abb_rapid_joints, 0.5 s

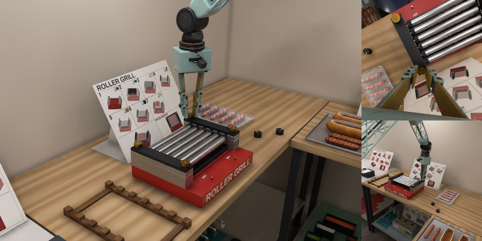R joints 0 49 86 0 45 -146, 913 5 143, 0 0 -100, 55 84 0, 28. Torso joints 178. Base. Camera 195 1043 688, 54 -73 -42, -80 -60 1
MoveAbsJ [-0.3,48.8,86.0,0.1,45.4,-146.4], vmax, fine, tool0;
g_MoveTo 27.6;
Set_torso [178.4];
Set_base [0.0,0.0,0.0];

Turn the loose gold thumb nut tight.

MoveAbsJ [-0.3,48.7,86.1,0.1,45.3,-137.9], vmax, fine, tool0;
g_MoveTo 0.0;
